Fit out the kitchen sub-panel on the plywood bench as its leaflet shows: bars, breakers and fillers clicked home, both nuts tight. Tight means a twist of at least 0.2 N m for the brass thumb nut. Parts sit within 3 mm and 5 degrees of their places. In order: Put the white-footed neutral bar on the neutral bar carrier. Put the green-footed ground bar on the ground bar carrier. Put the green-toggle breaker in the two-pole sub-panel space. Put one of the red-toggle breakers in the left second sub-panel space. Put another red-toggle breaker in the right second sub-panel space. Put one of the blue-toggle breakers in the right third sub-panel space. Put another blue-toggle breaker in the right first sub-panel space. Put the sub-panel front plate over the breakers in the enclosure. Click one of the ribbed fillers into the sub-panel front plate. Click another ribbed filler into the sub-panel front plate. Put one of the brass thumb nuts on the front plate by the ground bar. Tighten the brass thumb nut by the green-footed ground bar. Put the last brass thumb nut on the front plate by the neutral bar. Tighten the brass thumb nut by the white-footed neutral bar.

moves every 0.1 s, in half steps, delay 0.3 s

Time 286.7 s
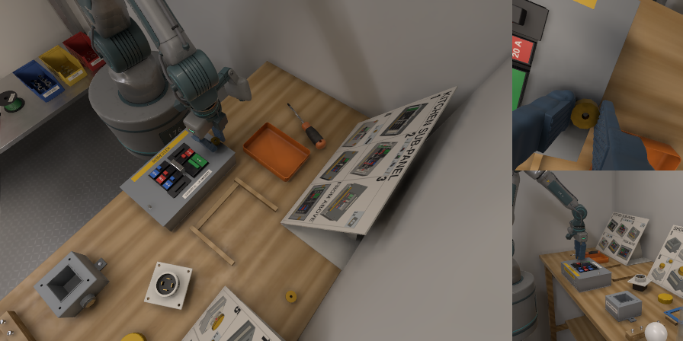C563 R474661359506599508565490575023e419535406

R499498494500614500500
R497498495500616500500
R494498494500616500500
R493498495500616500500
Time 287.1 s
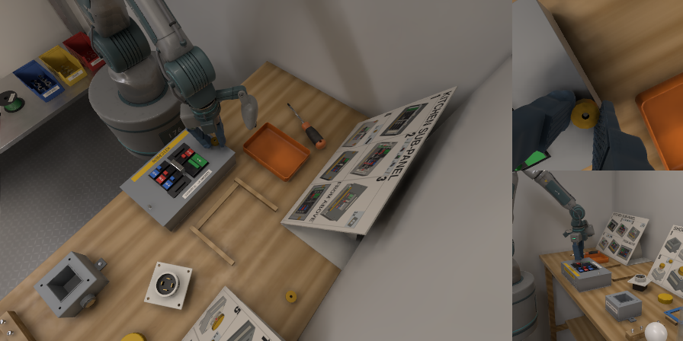C563 R475661356510600499599490491023e418534408

R492498498500614500500
R490498499500614500500
R489498501500616500500
R490498503500612500500
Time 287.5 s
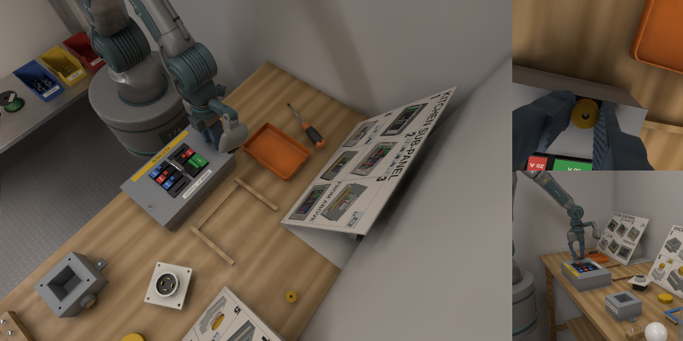C563 R473661354507600493567490427023e418534408

R491498505500594500500
R494498506500570500510
R497498504500540500500
hold
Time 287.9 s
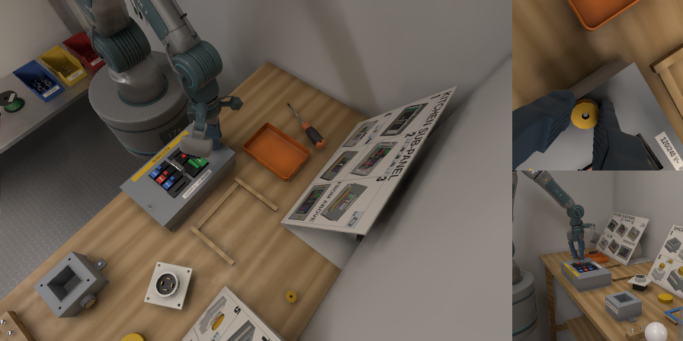C563 R470661354498599490483490402023e419534408

hold
hold
hold
R502498499500480500500
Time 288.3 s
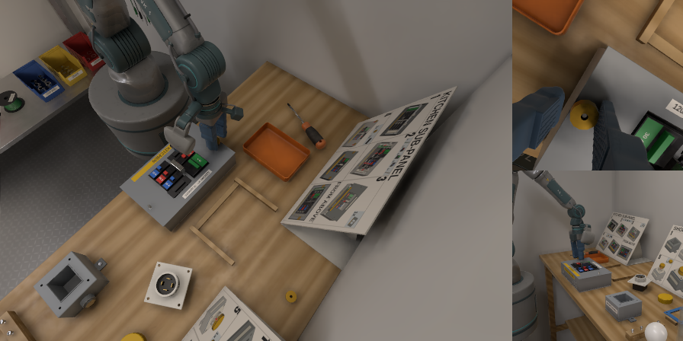C563 R470661354495599491459490409033e420534408

R503496498500456500500
R508496498500422500500
R512498500500396500500
R515498503500384500500
R515498506500382500500
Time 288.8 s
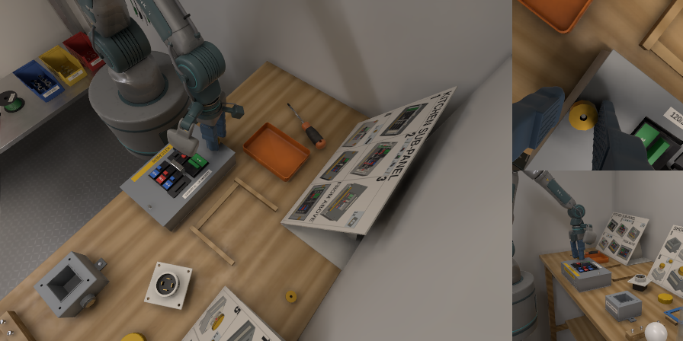C563 R471661353497599490472490404033e419534408

R512496509501382497500
R510498513501382497500
R508498514499382498500
R506498515500382500500
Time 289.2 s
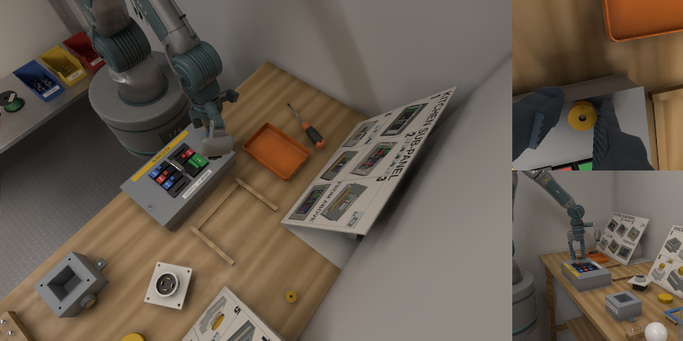C563 R474661354504600491549491413033e419534408

R503498517500382500500
R498498517502382499500
R494498517502382499500
R491498517502382499500
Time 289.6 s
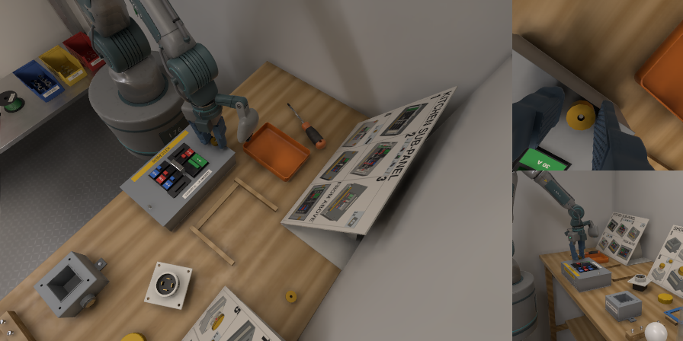C563 R475661356509600498598491481033e418534408

R487498514500382500500
R485498510500382500500
R484498509500382500500
R482498505502382499500
